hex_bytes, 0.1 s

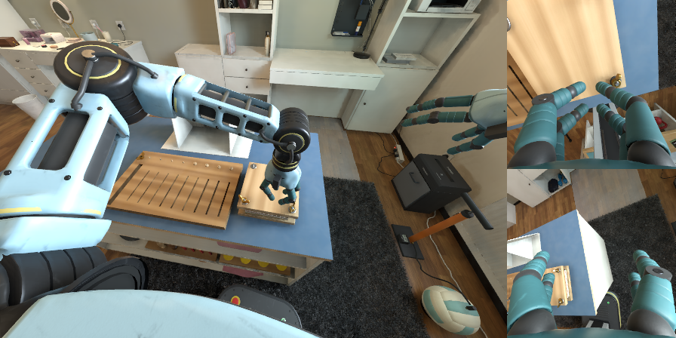R 415 239 319, -11 82 57, 87 36 -33, 112, tips 19 -66 131, 19 66 131, -19 66 131, -19 -66 131. L 71 417 259, 1 100 0, 88 0 -48, 13, tips 19 13 130, 19 -16 131, -19 -12 130, -19 15 131. Base. Head 17 50. Camera 1331, 0 76 65, 100 0 0

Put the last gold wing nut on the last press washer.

80080080080080080000080080080080080080080080080080080080083F6B77CB8017F7645DCB800800800800800800800800800800800800800800800800800
